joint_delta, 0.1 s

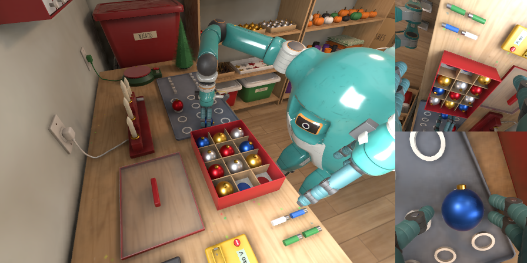R joints 116 76 -80 118 101 -84 1, 456 -192 40, 1 0 -100, 40 92 1, 67, tips 0 -43 145, 12 42 147, -12 42 146. L joints 39 132 12 118 -36 77 57, 370 252 221, 9 -24 -97, 95 33 1, 126, tips 0 75 145, 12 -74 147, -12 -74 147. Torso joints 384. Base. Camera 654 364 534, -20 -70 -69, -95 30 -4

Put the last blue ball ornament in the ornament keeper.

R497500499501497503501499t500502500i500498500m500498500
